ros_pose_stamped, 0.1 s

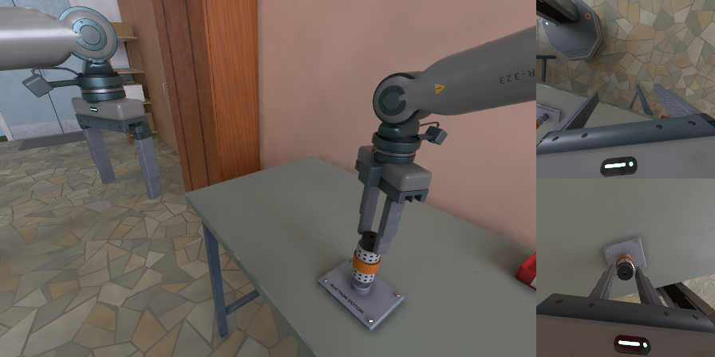R 560 28 1012, 0 0 -100, -80 -60 0, 47. L 406 487 1094, 0 0 -100, 0 100 0, 128. Camera 137 42 1329, 80 40 -45, 44 -90 0
right_pose: {position: {x: 0.5605, y: 0.0281, z: 1.0123}, orientation: {x: 0.895, y: -0.445, z: -0.001, w: 0.002}}
right_gripper: {position: 0.0467}
left_pose: {position: {x: 0.4062, y: 0.4869, z: 1.0943}, orientation: {x: 0.000, y: -1.000, z: 0.001, w: 0.001}}
left_gripper: {position: 0.1280}

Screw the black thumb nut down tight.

right_pose: {position: {x: 0.5608, y: 0.0288, z: 1.0131}, orientation: {x: 0.995, y: -0.104, z: 0.002, w: -0.001}}
left_pose: {position: {x: 0.4054, y: 0.4881, z: 1.0940}, orientation: {x: 0.001, y: -1.000, z: 0.001, w: 0.001}}
